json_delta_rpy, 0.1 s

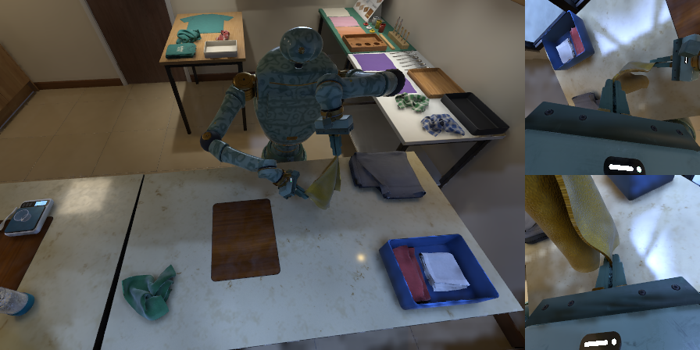R 581 -20 154, 24 75 -62, 96 -29 3, 3. L 563 61 392, 42 22 -88, -53 -73 -43, 2. Base. Camera 1098 -237 981, -61 5 -79, 8 100 -1

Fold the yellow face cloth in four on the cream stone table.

{"right": {"position": {"x": -0.5, "y": -5.8, "z": 10.4}, "rotation": {"roll": -2.5, "pitch": -0.3, "yaw": 0.6}, "grip": 0.00}, "left": {"position": {"x": -0.7, "y": 6.8, "z": -1.4}, "rotation": {"roll": 0.0, "pitch": 0.7, "yaw": -3.0}, "grip": 0.01}}
